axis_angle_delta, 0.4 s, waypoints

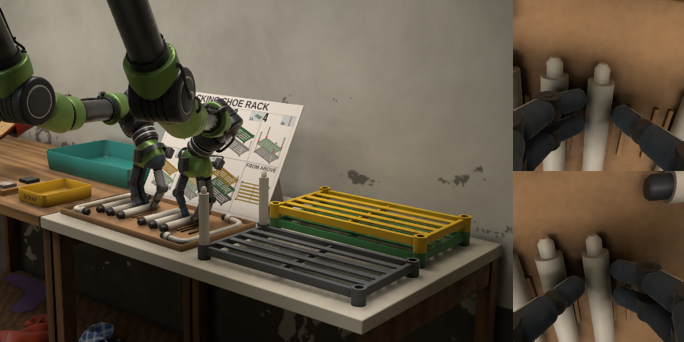R 559 90 31, -11 0 -99, 1 -100 0, 21, tips 0 -20 146, 12 18 146, -12 18 146. L 559 243 30, -6 0 -100, 3 -100 -1, 21, tips 0 20 146, 12 -18 146, -12 -18 146. Base. Camera -673 -1201 541, 73 65 -22, 67 -75 1

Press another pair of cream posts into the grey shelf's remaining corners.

right position: 0.0 0.0 -1.0; rotation: -0.66 -0.48 0.58 0.1; gripper: 2.1; thumb: 0.0 0.0 0.0; index: 0.0 0.0 0.0; middle: 0.0 0.0 0.0
left position: 0.0 0.0 -1.1; rotation: 0.25 -0.96 0.11 0.1; gripper: 2.1; thumb: 0.0 0.1 0.0; index: 0.0 0.0 0.0; middle: 0.0 0.0 0.0
base: 0.0 0.0 0.0
